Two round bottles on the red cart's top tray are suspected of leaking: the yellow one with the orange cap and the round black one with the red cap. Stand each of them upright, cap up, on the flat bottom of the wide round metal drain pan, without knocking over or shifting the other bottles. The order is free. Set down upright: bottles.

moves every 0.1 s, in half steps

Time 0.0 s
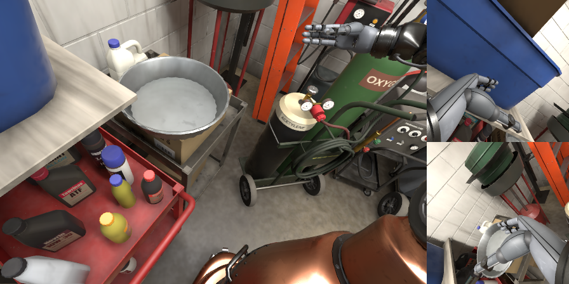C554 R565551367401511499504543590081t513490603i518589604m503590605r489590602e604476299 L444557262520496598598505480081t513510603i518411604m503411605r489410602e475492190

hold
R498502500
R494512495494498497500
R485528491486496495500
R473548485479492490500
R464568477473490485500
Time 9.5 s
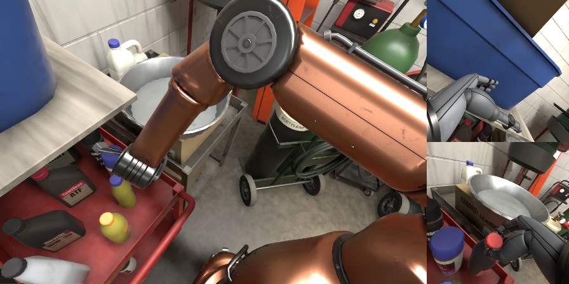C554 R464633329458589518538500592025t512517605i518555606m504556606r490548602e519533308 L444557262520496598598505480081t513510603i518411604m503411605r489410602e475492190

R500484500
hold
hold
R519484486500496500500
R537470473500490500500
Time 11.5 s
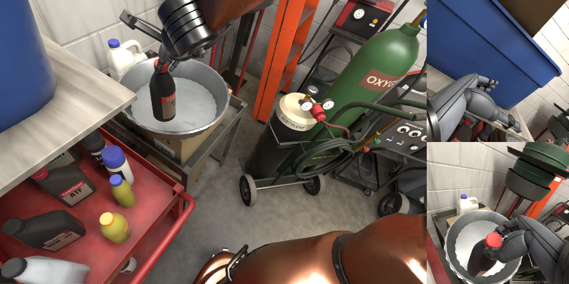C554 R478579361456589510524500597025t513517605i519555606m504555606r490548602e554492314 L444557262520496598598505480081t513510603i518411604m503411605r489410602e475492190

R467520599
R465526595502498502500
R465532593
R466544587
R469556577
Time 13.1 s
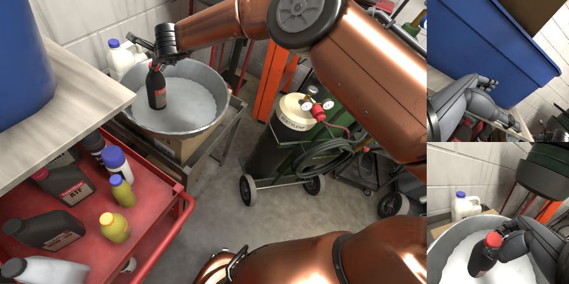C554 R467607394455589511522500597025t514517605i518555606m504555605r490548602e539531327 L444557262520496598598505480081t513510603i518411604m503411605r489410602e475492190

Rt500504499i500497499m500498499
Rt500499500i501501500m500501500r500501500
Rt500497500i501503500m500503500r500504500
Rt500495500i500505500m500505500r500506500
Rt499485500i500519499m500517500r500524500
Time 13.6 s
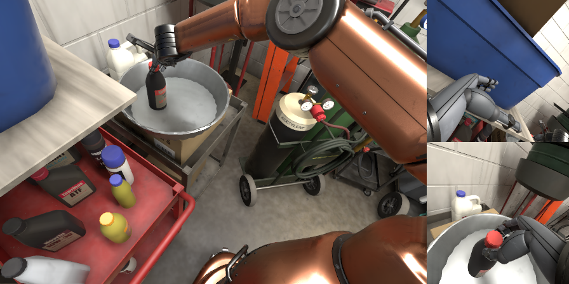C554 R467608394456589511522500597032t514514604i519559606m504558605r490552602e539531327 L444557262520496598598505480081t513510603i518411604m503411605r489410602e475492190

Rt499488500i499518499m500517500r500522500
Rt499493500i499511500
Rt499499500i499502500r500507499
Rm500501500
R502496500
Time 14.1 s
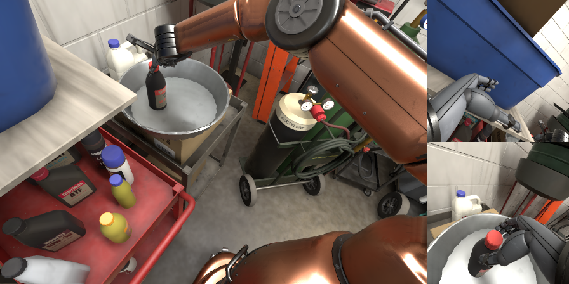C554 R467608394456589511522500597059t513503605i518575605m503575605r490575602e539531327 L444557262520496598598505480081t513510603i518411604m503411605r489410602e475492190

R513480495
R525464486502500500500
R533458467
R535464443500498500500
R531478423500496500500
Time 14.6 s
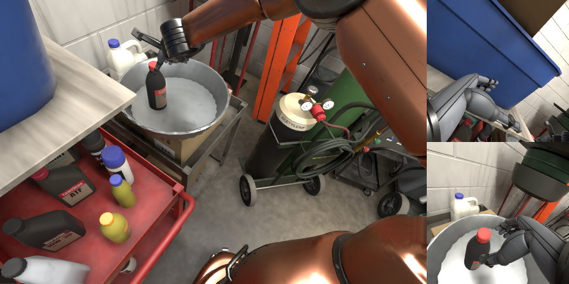C554 R473600387455589511522498598058t513504605i518575605m503575605r490575602e544517326 L444557262520496598598505480081t513510603i518411604m503411605r489410602e475492190

R524492410500494500500
R519506403500494500500
R511516401500494500500
R505522400498494500500
R501524400498492500500
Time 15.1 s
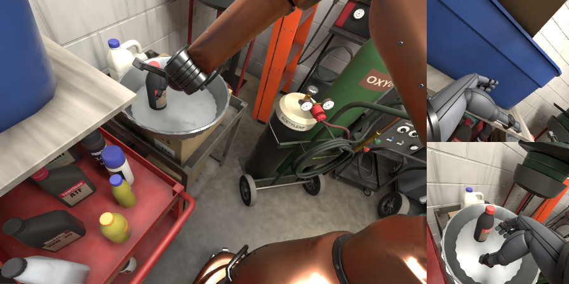C554 R476602361454588509516498599058t513504605i518575605m503575605r490575602e546507321 L444557262520496598598505480081t513510603i518411604m503411605r489410602e475492190

R497526401498492500500e483504490
R493528401500494500500e475512490
R489528403500494498500e467514485
R485526402498494498500
R483528404498494498500
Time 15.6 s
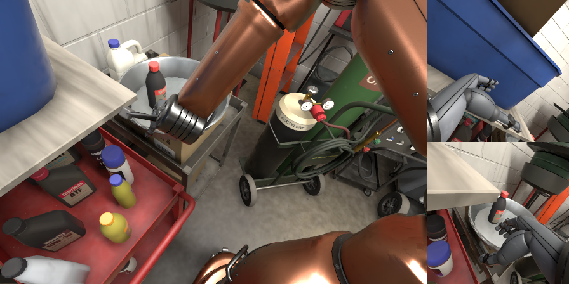C554 R473609334453588506510498600058t513504605i518575605m503575605r490575602e538509317 L444557262520496598598505480081t513510603i518411604m503411605r489410602e475492190

R481528404500492498500
R481528404500492500500
R481530406498494500500
R478534408498496498500
R474536409500494498500e449544461
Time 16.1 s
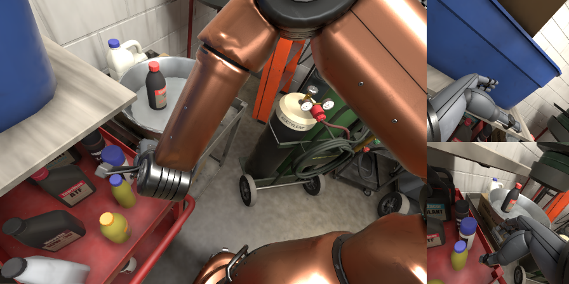C554 R467618308454589502504499600058t513504605i518575605m503575605r490575602e525517308 L444557262520496598598505480081t513510603i518411604m503411605r489410602e475492190

R472542411500494500500
R470548417500496500500
R468556429500496500500
R467558445498496500500
R471552465
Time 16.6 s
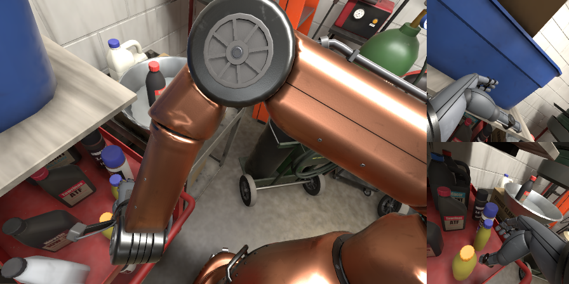C554 R459632288454589500499500600058t513504605i518575605m503575605r490575602e512532296 L444557262520496598598505480081t513510603i518411604m503411605r489410602e475492190

R480538482500498500500
R490520495
hold
hold
hold
hold
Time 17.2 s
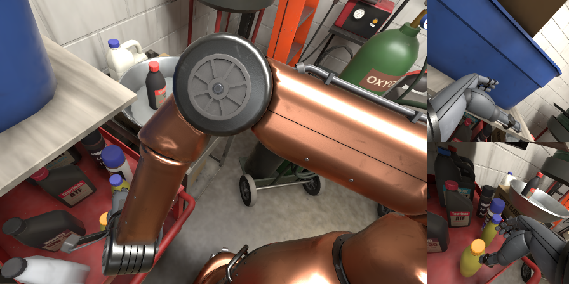C554 R456637285455589500499500600058t513504605i518575605m503575605r490575602e510537293 L444557262520496598598505480081t513510603i518411604m503411605r489410602e475492190

R494514497t500504500i500496500m500496500r500496500
R486530497i500498500m500499500
R482540496i500497500m500497500
R480542496t500504500i500497500
R482538496t500499500i500499500m500499500
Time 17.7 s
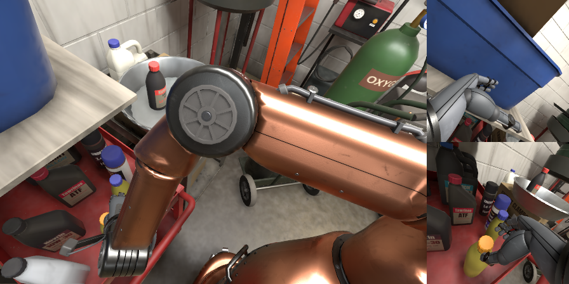C554 R452645285455589500499500600051t513508605i517571605m504572605r490572602e508545290 L444557262520496598598505480081t513510603i518411604m503411605r489410602e475492190

R486528499t499500500
R494516499t500499500
hold
hold
R500498500
Rt500504500i500495500m500495500r500495500
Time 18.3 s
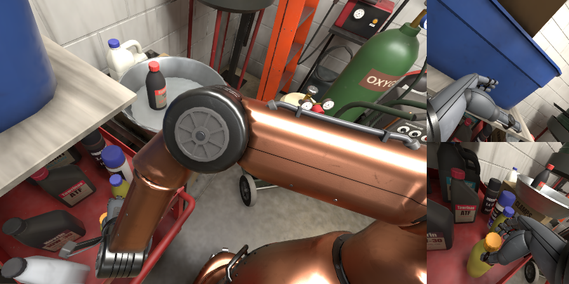C554 R450649284455589500499500600051t513508605i517571605m504571605r490571602e508549289 L444557262520496598598505480081t513510603i518411604m503411605r489410602e475492190

hold
Rt500504500i500495500m500495500r500495500
Rt500504500i500495500m500495500r500495500
Rt500504500i500495500m500495500r500495500
Rt500504500i500495500m500495500r500495500
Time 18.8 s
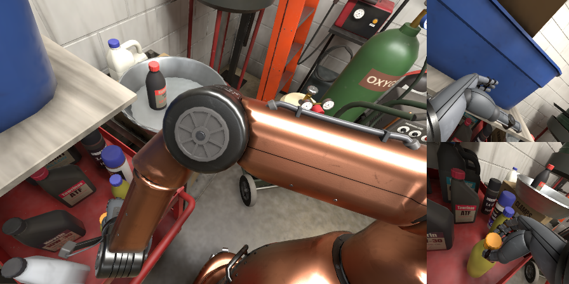C554 R450649284455589500499500600036t513514605i517562605m504563605r490563602e508549289 L444557262520496598598505480081t513510603i518411604m503411605r489410602e475492190

Rt500504500i500495500m500495500r500495500
Rt500505500i500495500m500495500r500495500
Rt499500500i500495500m500495500r500495500
Ri500495500m500495500r500495500
Ri500499500m500494500r500495500
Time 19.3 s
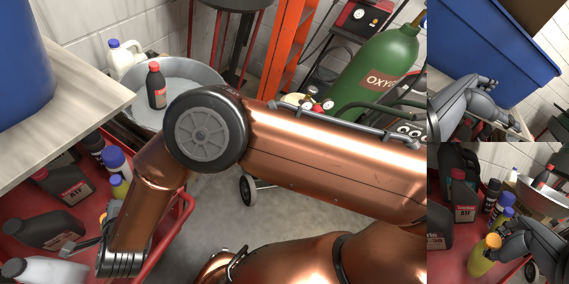C554 R450649284455589500499500600029t513514605i517556606m504556606r490555602e508549289 L444557262520496598598505480081t513510603i518411604m503411605r489410602e475492190

Rt500505499i500498499m500499499r500494500
Rt501513498i500495499m500499499r500496500
Rt501515497i500493498m500498498
hold
Ri500492498m500495499r500499500
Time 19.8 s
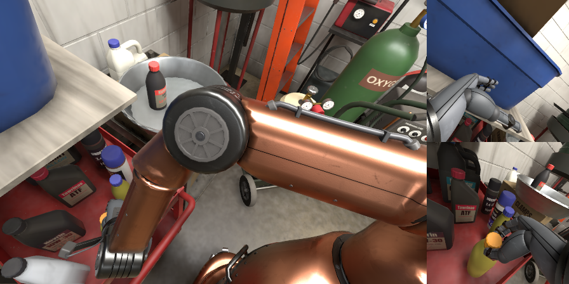C554 R450649284455589500499500600026t513517604i518556605m503556605r490550602e508549289 L444557262520496598598505480081t513510603i518411604m503411605r489410602e475492190

Rm500495499
Rt501513498
Rt501514497
R500496500i499492498
R500480500t501515497i499491498
R500458500
R500436500t502516497i499490497m501494498
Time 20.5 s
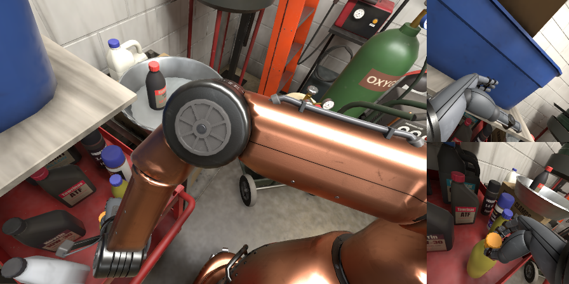C554 R450645284455589500499500600026t512517605i518556606m503556606r490549602e508545289 L444557262520496598598505480081t513510603i518411604m503411605r489410602e475492190

R502424500t502517496e510446521
R502434500e510452517
R502454502
R500474500
hold
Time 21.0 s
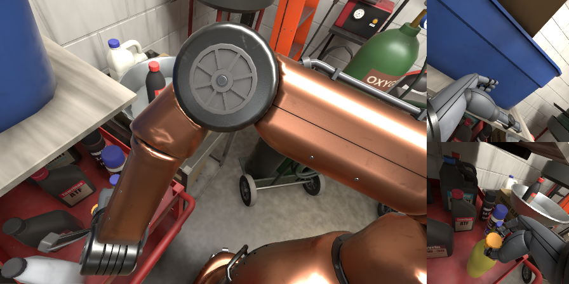C554 R450632285455589500499500600026t512517605i517556606m504556606r490549602e510535293 L444557262520496598598505480081t513510603i518411604m503411605r489410602e476492189

hold
hold
R516480505500502500500
R531460513500506500500
R546440522500508500500
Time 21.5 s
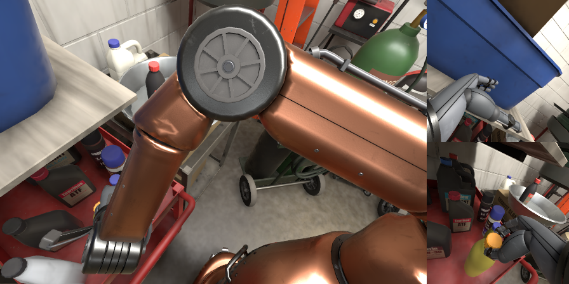C554 R453628286455589501501500600026t512518605i517556606m504556606r490549602e512531294 L444557262520496598598505480081t513510603i518411604m503411605r489410602e476493190

R557430531500510500500
R559424540500512500500
R554424547500512500500
R547426557500512500500
R542428564500512498500t503517496i500489497m500494497e561438538
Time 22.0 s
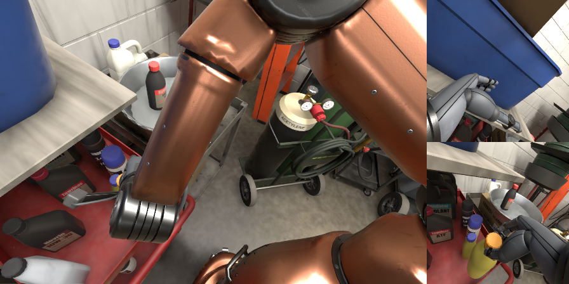C554 R468609297454589505511500599026t512518605i517556606m504556606r490549602e524511303 L444557262520496598598505480081t513510603i518411604m503411605r489410602e476493190

R538430570500512498500
R536432572500512500500
R531434573500510500500
R531434575500510500500
R531438579500512500500
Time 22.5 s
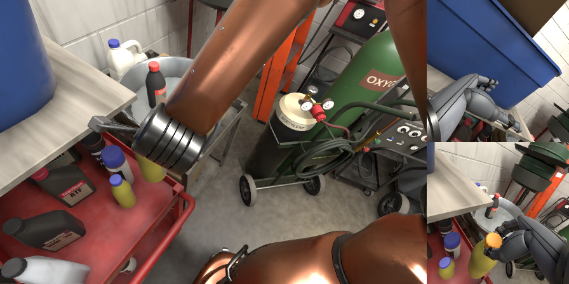C554 R476593315456589509520500598025t513517605i518555606m503556605r490549602e542496310 L444557262520496598598505480081t513510603i518411604m503411605r489410602e475492190

R529440581500512500500
R526446585500512500500
R524454589502512500500
R523468595502510500500
R521482598500510502500
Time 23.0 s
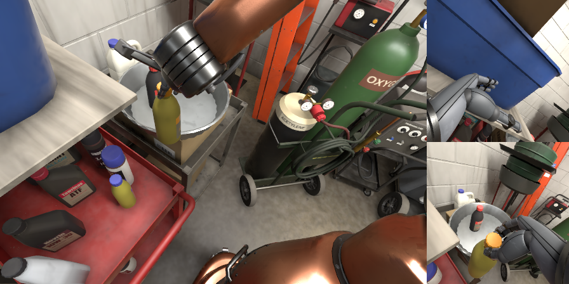C554 R485579341457589515531499595025t513517605i518555606m503556605r490549602e555489312 L444557262520496598598505480081t513510603i518411604m503411605r489410602e475492190

R521498600500512502500e522516528
R519512598502512500500
R519528594502510500500
R518540590500510500500
R517552582500510500500
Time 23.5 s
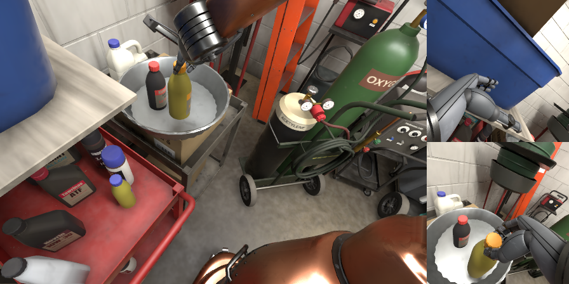C554 R490584368459589519541500591025t513517605i518555606m503556605r490549602e557497320 L444557262520496598598505480081t513510603i518411604m503411605r489410602e475492190

R516564570500508500500
R512574549502506500500
R507574529502504500500
R503556510500502502500
R502538500
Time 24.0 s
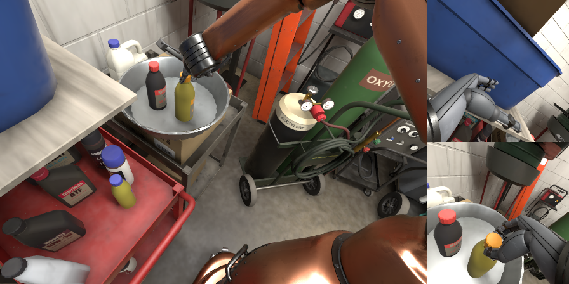C554 R492603380460589521546500589025t513517605i518555606m503556605r490549602e553511327 L444557262520496598598505480081t513510603i518411604m503411605r489410602e475492190

R502526496
R502520496
R502510498
R504508498
hold
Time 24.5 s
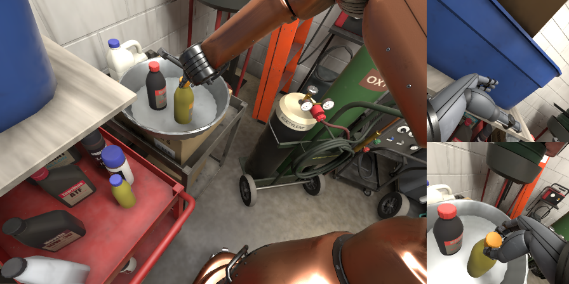C554 R492607380459589521546499589025t514517605i518555606m504555605r490549602e551514328 L444557262520496598598505480081t513510603i518411604m503411605r489410602e475492190

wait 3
Rt500516496m500496499
R502508498t500508499i500495499m500498500
Rt500499500i500501500m500501500
R502508498t500498500i500502500m500502500r500503500
Rt500496500i500504500m500504500r500505500
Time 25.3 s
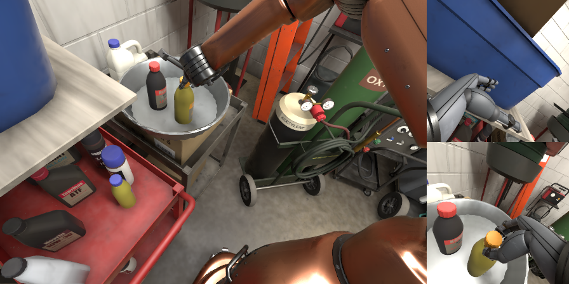C554 R492608380460589521546500589029t514515605i518558606m503556605r490551602e551514328 L444557262520496598598505480081t513510603i518411604m503411605r489410602e475492190

Rt499489499i500514499m500512500r500519500
Rt499486499i500518499m500517500r500518501
Rt499491500i499513499
Rt499497500r500510499
Ri500501500
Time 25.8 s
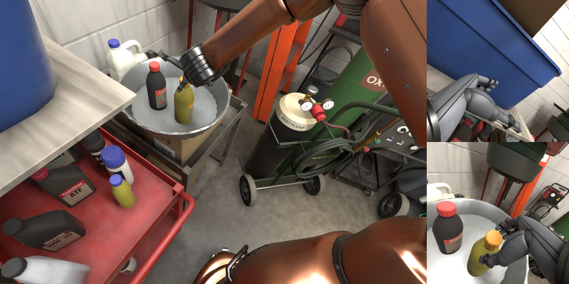C554 R493608380460589521546500589058t513503604i517575605m503574605r490572602e551514328 L444557262520496598598505480081t513510603i518411604m503411605r489410602e475492190

Rm500501500
R514494495
R535484487500502500500
R553470471
R565456454e549440486
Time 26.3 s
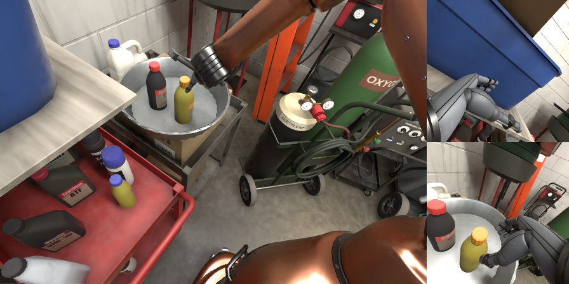C554 R501604376460589522546499589058t513504604i518575605m503574605r490575602e555508327 L444557262520496598598505480081t513510603i518411604m503411605r489410602e475492190

R564448438
R555444425
R544444420
R536446419
R528454432498500498500
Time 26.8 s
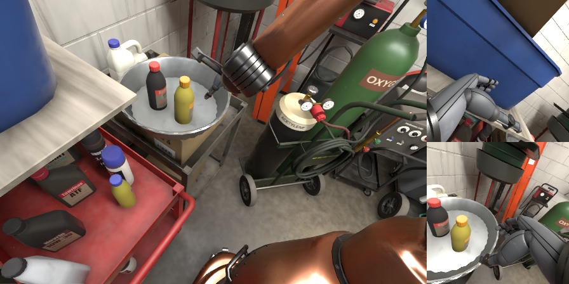C554 R513589356459589522546499589058t513504604i518575605m503574605r490575602e567491318 L444557262520496598598505480081t513510603i518411604m503411605r489410602e475493190

R521466450
R511482471
R503494488
hold
R500500500
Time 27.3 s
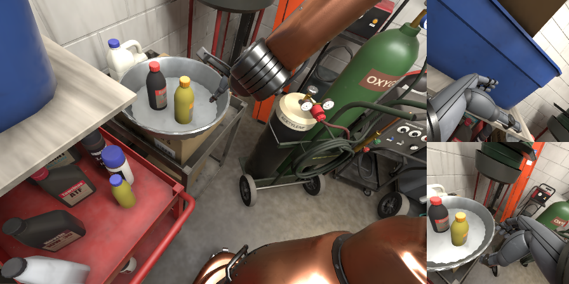C554 R515586350460589521546499589058t513504604i518575605m503574605r490575602e570486314 L444557262520496598598505480081t513510603i518411604m503411605r489410602e475492190

hold
hold
hold
hold
hold
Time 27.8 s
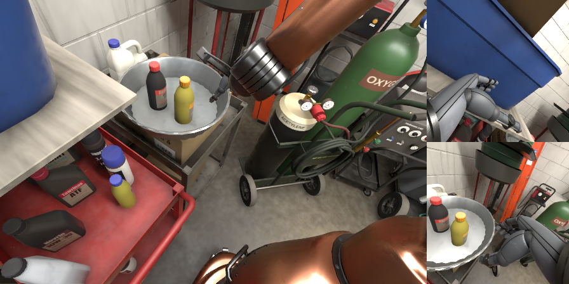C554 R515586350460589521546500589058t513504604i518575605m503574605r490575602e570486314 L444557262520496598598505480081t513510603i518411604m503411605r489410602e476492190

hold
